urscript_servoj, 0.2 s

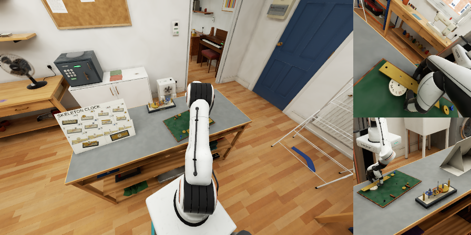R joints 35 48 81 -49 95 126, 461 -396 14, 6 -4 -100, -100 0 -6, 27, tips 23 33 154, 23 101 156, 8 62 105, -14 57 93, -30 55 84. Torso joints 535. Camera 11 113 783, 60 -36 -72, -52 -86 0
servoj([0.6126, 0.8451, 1.4087, -0.8542, 1.6541, 2.2016])
rq_move(205)
set_thumb([0.023, 0.033, 0.154])
set_index([0.023, 0.101, 0.156])
set_middle([0.008, 0.062, 0.105])
set_ring([-0.014, 0.057, 0.093])
set_little([-0.030, 0.055, 0.084])
set_torso([0.535])

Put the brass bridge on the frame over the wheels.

servoj([0.6154, 0.8266, 1.4279, -0.8396, 1.6282, 2.2126])
set_middle([0.008, 0.062, 0.106])
set_ring([-0.014, 0.057, 0.094])
